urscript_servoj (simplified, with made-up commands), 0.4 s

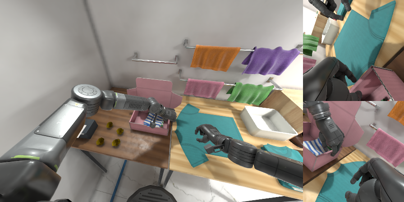R joints 55 70 -86 130 10 -43 82, 404 -197 902, 21 22 -95, 95 19 26, 8, tips 15 30 124, 15 64 125, 7 44 74, -10 40 66, -22 39 59. L joints 84 15 -114 76 99 -21 -46, 528 -46 847, 37 -2 -93, 6 100 0, 10, tips 15 -29 125, 15 -65 125, 7 -44 69, -10 -41 62, -22 -40 57. Torso joints 338. Base. Head 8 42. Camera 82 10 1435, 72 10 -68, 14 -99 0
right: servoj([0.9583, 1.2277, -1.5009, 2.2743, 0.1819, -0.7566, 1.4286])
right: rq_move(232)
right: set_thumb([0.015, 0.030, 0.124])
right: set_index([0.015, 0.064, 0.125])
right: set_middle([0.007, 0.044, 0.074])
right: set_ring([-0.010, 0.040, 0.066])
right: set_little([-0.022, 0.039, 0.059])
left: servoj([1.4618, 0.2672, -1.9925, 1.3241, 1.7226, -0.3742, -0.8043])
left: rq_move(227)
left: set_thumb([0.015, -0.029, 0.125])
left: set_index([0.015, -0.065, 0.125])
left: set_middle([0.007, -0.044, 0.069])
left: set_ring([-0.010, -0.041, 0.062])
left: set_little([-0.022, -0.040, 0.057])
set_torso([0.338])
set_base([0.000, 0.000, 0.0000])
set_head([0.1403, 0.7354])

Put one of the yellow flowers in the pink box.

right: set_ring([-0.010, 0.040, 0.065])
right: set_little([-0.021, 0.039, 0.060])
left: servoj([1.5128, 0.3086, -1.9622, 1.3907, 1.7439, -0.4317, -0.7885])
left: set_index([0.015, -0.065, 0.126])
left: set_middle([0.006, -0.043, 0.073])
left: set_ring([-0.010, -0.041, 0.065])
left: set_little([-0.021, -0.039, 0.058])
set_base([0.000, 0.000, -0.0001])
